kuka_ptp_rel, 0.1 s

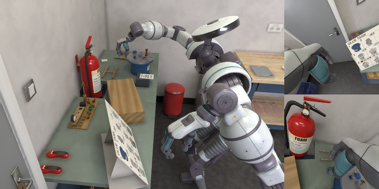R joints 82 84 -38 123 58 -94 73, 616 -515 267, 0 0 -100, 74 -67 0, 33, tips 22 31 153, 34 84 154, 9 84 154. L joints 6 68 73 127 79 -108 26, 417 593 383, 0 0 -100, -97 -26 0, 40, tips 21 -27 153, 30 -88 155, 6 -88 154. Torso joints 402. Base. Camera 605 1150 1006, -7 -83 -56, -100 7 3

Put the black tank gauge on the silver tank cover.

R: PTP_REL {A1 0.66, A2 -3.43, A3 -0.19, A4 -0.37, A5 -1.57, A6 -1.74, A7 -0.36}
R: GRIP(32.4)
L: PTP_REL {A1 -0.01, A2 0.07, A3 -0.07, A4 -0.02, A5 -0.01, A6 0.05, A7 0.05}
L: GRIP(40.6)
